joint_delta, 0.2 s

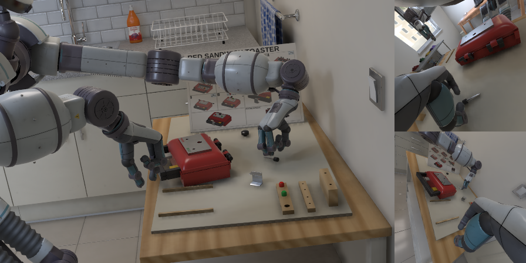R joints 87 92 -63 134 89 -51 0, 518 -330 179, 0 0 -100, 74 67 0, 7, tips 22 39 153, 24 78 155, 8 54 93. L joints 101 12 -69 36 105 -96 -114, 873 48 39, 7 -12 -99, 70 71 -4, 12, tips 25 -35 133, 26 -81 136, 9 -54 93. Torso joints 434. Base. Camera 729 -1576 754, -5 93 -35, 99 2 -11

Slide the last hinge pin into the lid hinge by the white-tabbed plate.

R500500500500501501499501t500500500i500500500m500500499 L505487495478495491499499t500500500i500500500m500500500 B500500500
